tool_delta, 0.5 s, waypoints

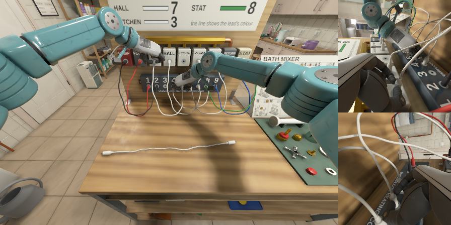R 68 303 543, 5 78 62, -100 7 -1, 8, tips 19 30 107, 18 62 109, 6 45 62. L -65 170 542, 6 73 68, -100 8 0, 2, tips 18 -33 106, 19 -57 107, 6 -44 65. Base. Head 0 41. Camera 413, 0 66 75, 100 0 0

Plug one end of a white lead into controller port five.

R500500501500500500502t501499500i500500499m500500500 L498502505500500500498t502479486i504520486m500498499 B500500500
